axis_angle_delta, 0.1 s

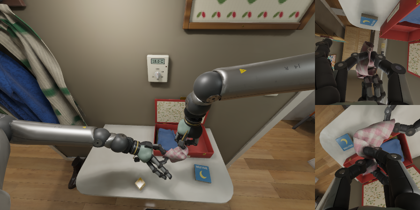R 403 -110 275, 0 0 -100, 45 89 0, 0, tips 0 1 140, 23 1 144, 0 17 150, -23 0 144. L 374 -24 189, 0 -87 -49, 100 3 -5, 1, tips 0 13 144, 23 -78 145, 0 -6 144, -23 -89 140. Base. Camera 140 5 714, 77 4 -64, 5 -100 0

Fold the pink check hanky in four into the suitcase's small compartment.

right position: 0.0 -0.8 0.3; rotation: -0.01 0.01 1.00 4.0; thumb: 0.0 0.3 -0.2; index: 0.0 -0.1 -0.1; middle: 0.0 -1.7 -0.6; ring: 0.0 -0.1 -0.1
left position: 0.2 0.5 1.7; rotation: 0.99 -0.09 -0.07 7.1; gripper: 0.0; thumb: 0.0 -1.1 -0.4; index: 0.0 0.0 0.0; middle: 0.0 1.3 -0.6; ring: 0.0 0.0 0.0
base: 0.0 0.0 0.0
